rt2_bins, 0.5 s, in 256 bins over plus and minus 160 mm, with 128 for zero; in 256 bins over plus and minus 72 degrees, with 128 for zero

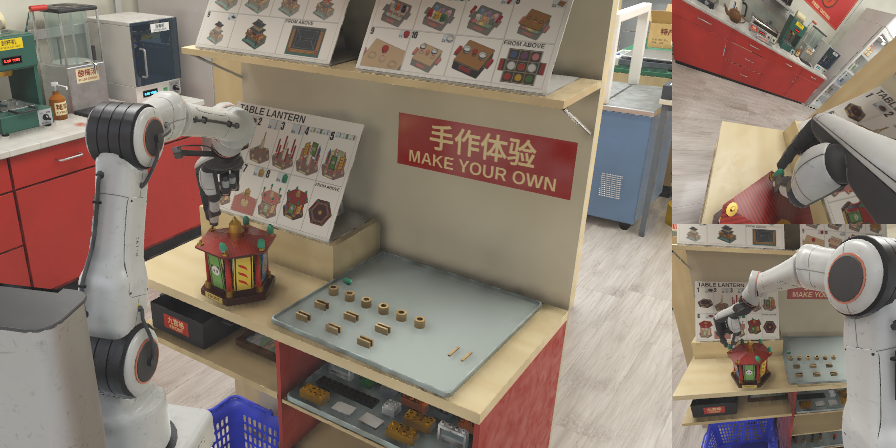R 671 80 171, -1 3 -100, 82 57 1, 1, tips 20 51 176, 23 82 178, 9 64 89, -14 61 79, -31 60 72. Base. Camera -814 -572 831, 90 21 -39, 22 -97 0

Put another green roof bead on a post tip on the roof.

0 126 129 123 128 128 128 254 128 128 128 128 128 128 128 128 128 128 128 128 128 128 128 128 128 128
